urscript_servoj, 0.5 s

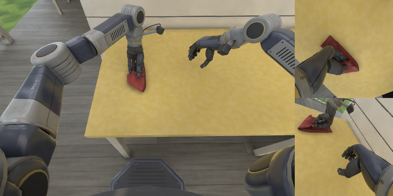R joints 60 85 -82 92 93 -58 -11, 544 -215 903, 5 5 -100, 76 65 7, 43, tips 15 18 125, 21 76 125, 4 76 126, -12 77 121, -28 78 109. L joints 3 83 -79 40 85 -102 35, 522 38 839, -77 2 -64, -64 2 77, 3, tips 14 -40 124, 21 -58 126, 4 -58 125, -13 -57 122, -27 -58 109. Torso joints 466. Base. Head 0 58. Camera 103 -1 1313, 53 0 -85, 0 -100 0
servoj([1.0546, 1.4834, -1.4262, 1.6075, 1.6209, -1.0103, -0.1976]) # right
rq_move(140) # right
set_thumb([0.015, 0.018, 0.125]) # right
set_index([0.021, 0.076, 0.125]) # right
set_middle([0.004, 0.076, 0.126]) # right
set_ring([-0.012, 0.077, 0.121]) # right
set_little([-0.028, 0.078, 0.109]) # right
servoj([0.0515, 1.4505, -1.3777, 0.7002, 1.4821, -1.7866, 0.6175]) # left
rq_move(247) # left
set_thumb([0.014, -0.040, 0.124]) # left
set_index([0.021, -0.058, 0.126]) # left
set_middle([0.004, -0.058, 0.125]) # left
set_ring([-0.013, -0.057, 0.122]) # left
set_little([-0.027, -0.058, 0.109]) # left
set_torso([0.466])
set_base([0.000, 0.000, 0.0000])
set_head([0.0000, 1.0117])

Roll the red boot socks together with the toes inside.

rq_move(139) # right
servoj([0.0485, 1.4585, -1.3737, 0.6913, 1.4810, -1.7906, 0.6163]) # left
rq_move(203) # left
set_thumb([0.015, -0.029, 0.125]) # left
set_index([0.021, -0.064, 0.126]) # left
set_middle([0.004, -0.064, 0.125]) # left
set_ring([-0.013, -0.065, 0.122]) # left
set_little([-0.027, -0.067, 0.109]) # left
set_head([-0.0022, 1.0112])
